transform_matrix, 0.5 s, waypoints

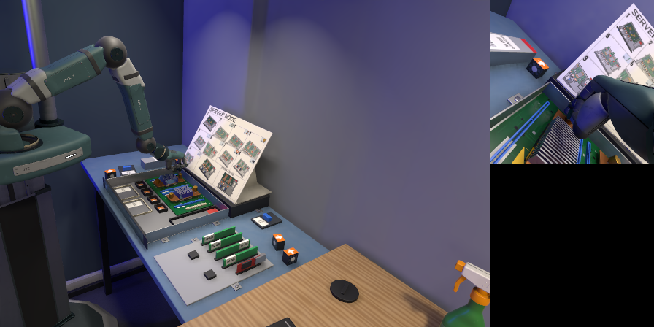R 197 564 895, 7 25 -97, 25 93 26, 0, tips 21 44 80, 18 47 124, 6 44 75. Base. Camera 1090 -450 1548, -45 80 -40, 85 52 9
matrix: -0.965 0.252 0.068 0.197 0.261 0.932 0.250 0.564 0.000 0.259 -0.966 0.895; gripper: 0.000; thumb: 0.021 0.044 0.080; index: 0.018 0.047 0.124; middle: 0.006 0.044 0.075
base: 0.000 0.000 0.000

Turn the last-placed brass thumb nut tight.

matrix: -0.955 0.286 0.079 0.218 0.297 0.921 0.251 0.557 -0.001 0.263 -0.965 0.892; thumb: 0.021 0.045 0.080; index: 0.018 0.047 0.125
base: 0.000 0.000 0.001
